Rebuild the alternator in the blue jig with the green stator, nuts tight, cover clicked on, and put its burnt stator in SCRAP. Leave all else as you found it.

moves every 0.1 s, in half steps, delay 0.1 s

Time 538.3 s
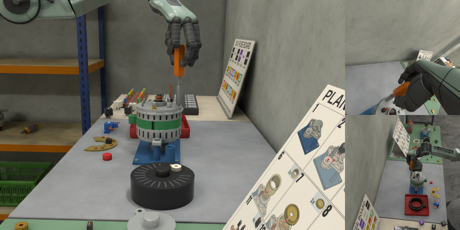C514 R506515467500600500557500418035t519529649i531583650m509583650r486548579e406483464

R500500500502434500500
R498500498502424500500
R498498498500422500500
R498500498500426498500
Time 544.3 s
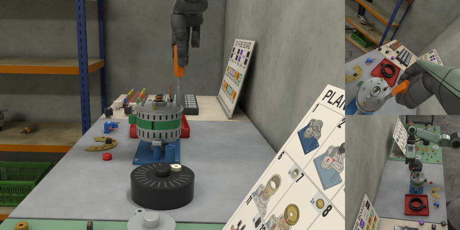C514 R506515467500600500502500600022t519535649i531577650m508575650r487548580e425470442

R498500500500582500500t503519495i499494497m499495497r500500496
R498498500500584500500t502516496i499493498r500500496
R500498502500580498500t502515496i498490497m500494498r500500497
R500498502500576498500i498489497r500500497
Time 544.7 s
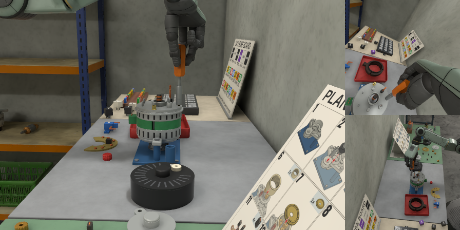C514 R506515466499600500556501583018t519537648i531577650m508573648r487548576e411482443

R500498502498574498500t503515496r500501497
R500498502498574500500r500501497
R500498500500572500500r500501497
R502498500500570498500
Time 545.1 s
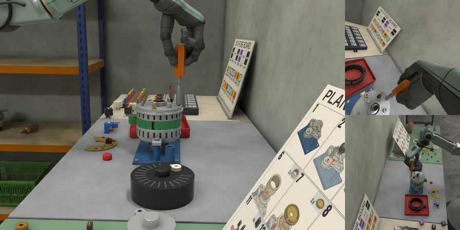C514 R505515467499600500592501539018t518537648i531576650m508572649r487549572e400488448

R502500502498570498500r500501497
R502498502498570500500
R500498500498570500500
R502498500498574500500t504515496r500502499
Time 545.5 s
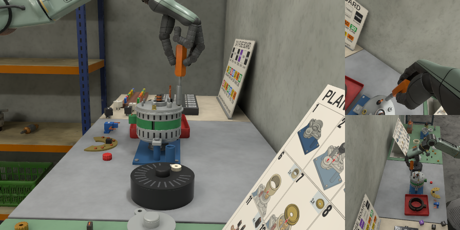C514 R505515467500600501599500487018t518537648i531576650m508572649r487550568e396490453

R502498502498576500500t504514496i498490497
R502498502498576500500t501506498i499496499m500498499r499500500
R502498500498578500500t499500500i501500500m500501500r500498501
R500498500498560502500t499500500i500501500
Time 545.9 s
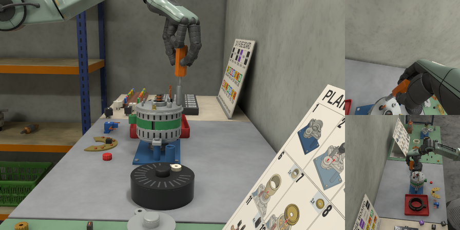C514 R506515467500600501577500436018t519537648i531576650m508572648r486552567e401486460

Rt500499500m500501500
R500498500500506500500i499501500m500501500
Rt501498500i500502500m500502500
Rt501494500i500505500m500507500r500500502
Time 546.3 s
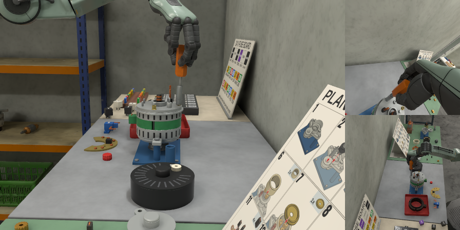C514 R506515467500600500557500418022t518535648i531578650m508574649r486550568e406483463

Rm500507500r500499506
Rm500506501r500499507
Rr500499507
Rr500500505
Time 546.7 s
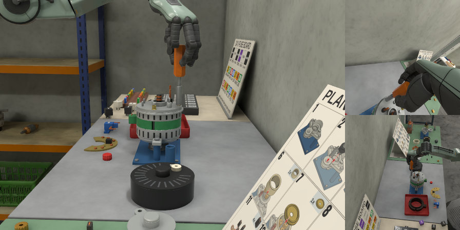C514 R506515467500600500557500418034t519529648i531583650m508581649r487549574e406483463

Rt501500501r500500504
hold
hold
hold
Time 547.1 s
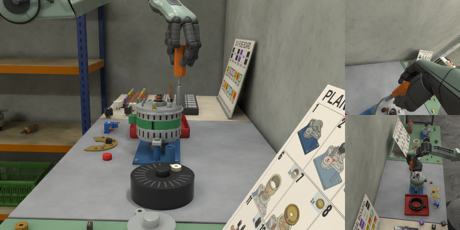C514 R506515467500600500557500418035t519529649i531583650m508583650r487549579e406483463

hold
hold
hold
hold
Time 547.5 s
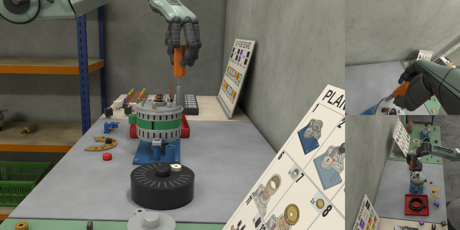C514 R506515467500600500557500418034t519529649i531583650m508583650r487549580e406483463

hold
hold
R500500500500466500500
R500500500500434500500
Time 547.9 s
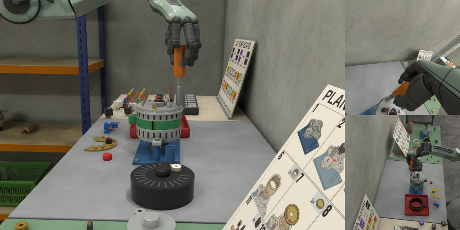C514 R506515467500600500557500418034t519529649i531583650m508583650r487549580e406483463

R498500498500424500500
R498498498500426500500
R500500500500426498500
R500502500500426498500
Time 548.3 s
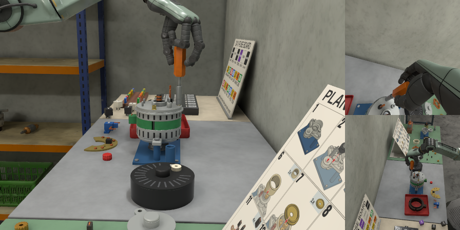C514 R505515467499600500590500457034t520529649i531583650m508583650r487549580e398488457

R500502498502428500500
R500498498502430500500
R500498498502428500500
R500498500502428498500
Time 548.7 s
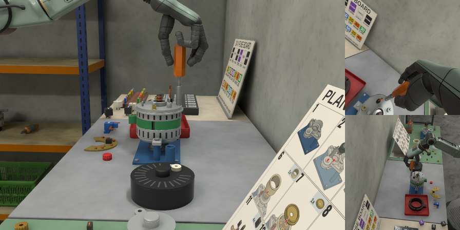C514 R506515467499600499599501511034t520529649i531583650m508583650r487549580e397489451

R500500500502428498500
R500502498500428500500
R500498498500426502500
R500498498502424502500
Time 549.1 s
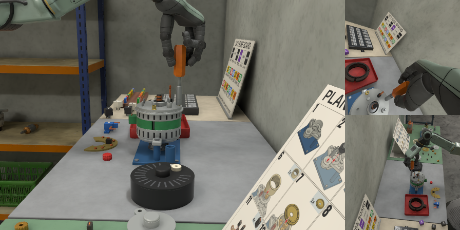C514 R506515467501600499579500561034t520529649i531583650m508583650r487549580e403486446

R500500500502420500500t500502500i500498500
R500500500502418500500t500505500i500494500m500496500
R500498500500420502500t500506500i500494500m500493500
R500498500500442502500t500506500i500493500m500495500
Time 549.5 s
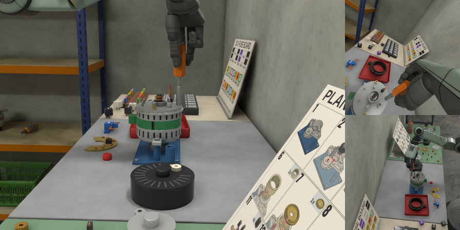C514 R506516467501600500530500595031t520531649i531580650m508582650r487549580e417477442

R500498500502474502500t500500499i500494500m500495500
R498498500500516502500t500503499i500497499m500499500
R498500500500558500500t501510498i499495498m500497499r500500498
R498500500500578500500t502518495i498494497m499495497r500500496
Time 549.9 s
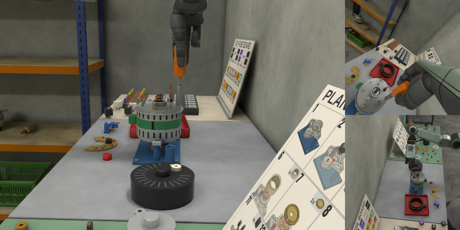C514 R506515467500600500510500599023t519533649i531575651m508575650r487549580e423472442

R498498500500582500500t503519495i498491497m499493497
R500498502500582500500r500500496
R500498502500580498500i499489497r500500497
R500500500498576498500r500500497
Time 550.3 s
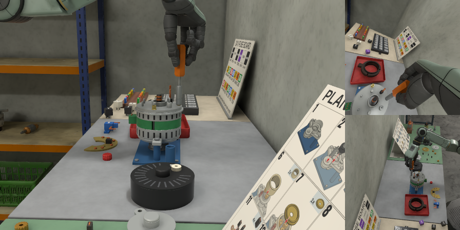C514 R506515467499600500565500576019t519537648i531576650m508574649r487549575e408483444

R500498500498574500500r500501497
R500498500498572500500
R502498502498570498500i498489497r500501497
R502500502498572498500
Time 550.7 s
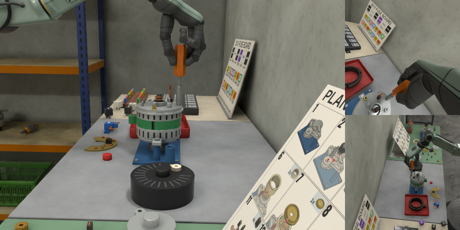C514 R505515466499600500596501529019t518537648i532576650m508574649r486549571e398489449

R500498500500572500500r500501497
R500498500500572500500t504515496i498490497m500495498
R502500502498572500500t502507498i499495498m500498499r500501500
R502498502498574500500t500499500i500501500m500501500r500499502
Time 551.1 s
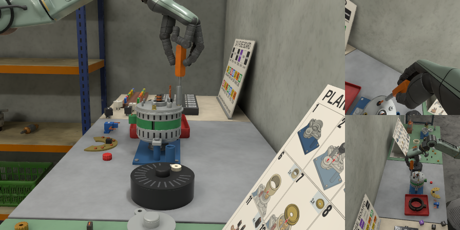C514 R505515466500600501597500475019t518537648i531576650m508574649r486551568e396489454

R500498500498576502500
R500500500498578502500i500501500
R500500500498564502500t500499500i500501500m500501500
R500498502498532502500t500498500i500502500m500502500
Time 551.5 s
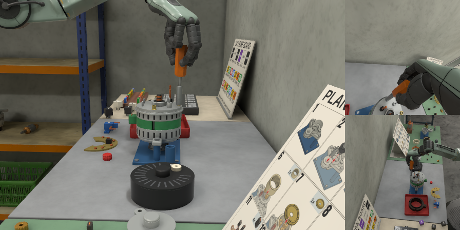C514 R506515466500600501568500426022t518535648i532578650m508575649r486550570e403485461

R500498502498492502500t501494500i500505500m500506500r500500501
R500500500500450500500t501495500m500506500r500499505
R498500498500428500500r500499507
R498500498500424500500i499501500m500502501r500499507
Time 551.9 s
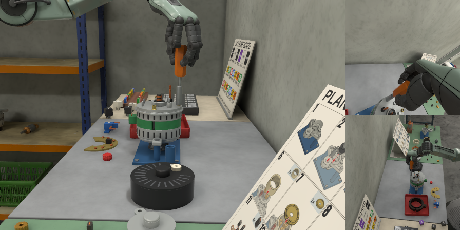C514 R506515467500600500570500428032t519530648i532582650m508580649r487549572e403485461

R500500500500424500500
R500500500500426500500t501500500r500500503
R500500500502428500500
R500500500502428500500
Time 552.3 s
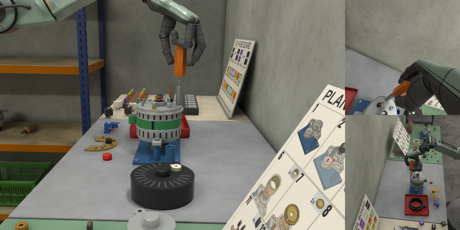C514 R506515467500600499597500477034t519530648i531583650m508583650r487548579e397489455

R500498498502428498500
R500500498502428498500
R500500498502428500500
R500500500502428500500
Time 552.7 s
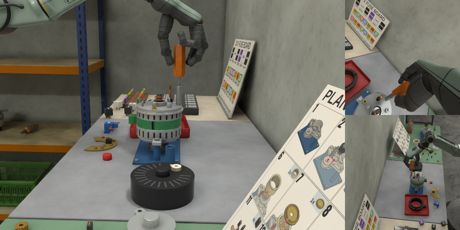C514 R506515467500600500595500531034t520530648i531583650m508583650r487548580e398489449

R502500500502426500500
R500500500500424500500
R500498498500420500500
R500498498502418500500t500502501i500496500m500497500
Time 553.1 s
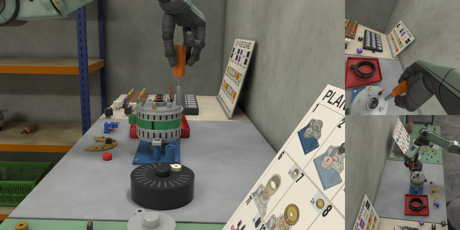C514 R506516467500600499564500577034t520530648i531583650m508583650r487548580e408484444

R502498500502418502500t500505501i500493500m500495500
R500498500502428502500t500505500i500493500m500495500
R500498500502456500500t500506500i500493500m500495500
R500498500500494500500t500501500i500498500m500495500
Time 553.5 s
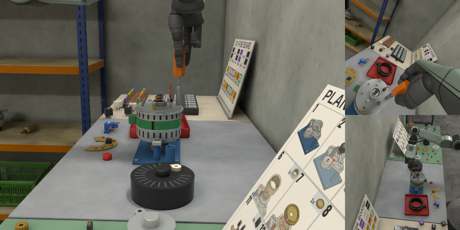C514 R506515467500600500510500599025t520533649i531577651m508578650r487548580e423472442

R498498500500538500500t500505498i499496498m500498499
R498500500500570500500t501512496i499493497m500497498r500500497
R498500500500582500500t502519495i499490497m500495497r500500496
R498498502500582500500t503517495
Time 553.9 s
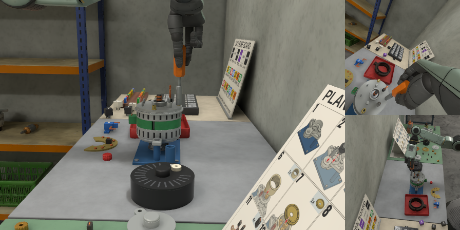C514 R506515466500600500531500595020t518535648i531576650m508574649r487548579e418477442

R500498502500580500500i498488497m500495498r500500497
R500498502500580500500r500500497
R500498500498576498500t505515496r500500497
R500498500498572498500t505516496r500501497
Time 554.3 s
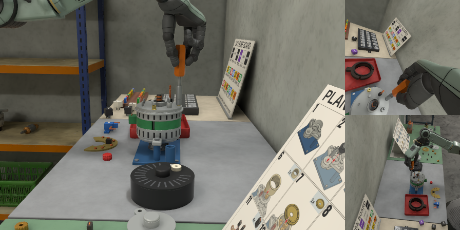C514 R506515467499600501580500560018t518537648i532576650m508573648r487548574e404486446

R500498502498572500500r500501497
R500500502498572500500
R502500500498570500500i498487496r500501497
R500498500498570500500
